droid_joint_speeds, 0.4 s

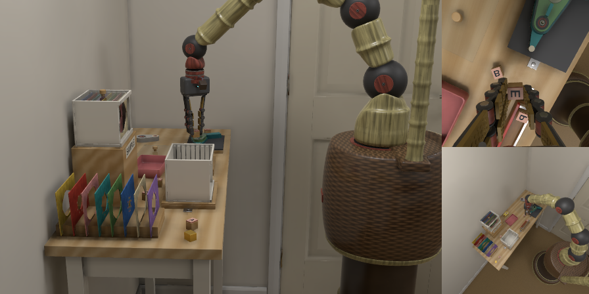R joints 14 23 25 84 -1 47 46, 636 -154 110, 0 -1 -100, -87 -50 0, 23. Torso joints 244. Camera 351 1686 594, 10 -95 -29, -99 -11 1

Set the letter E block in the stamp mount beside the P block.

[-0.19, -0.22, 0.10, 0.27, 0.01, -0.15, 0.85, 0.87, 0.000]
